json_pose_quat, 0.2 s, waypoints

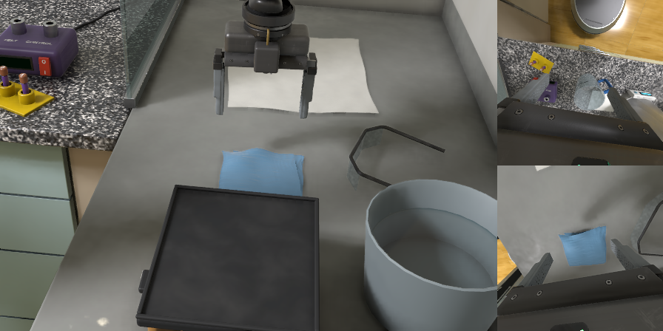R 437 -682 94, 0 0 -100, 15 -99 0, 110. L 449 -85 272, 0 0 -100, 0 100 0, 110. Camera -335 -761 557, 80 10 -59, 16 -99 5
{"right": {"position": [0.437, -0.682, 0.094], "rotation": [0.001, 0.997, 0.074, -0.001], "gripper": 0.110}, "left": {"position": [0.449, -0.085, 0.272], "rotation": [0.001, 0.000, -1.000, -0.001], "gripper": 0.110}}

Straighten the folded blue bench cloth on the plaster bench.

{"right": {"position": [0.440, -0.676, 0.126]}}
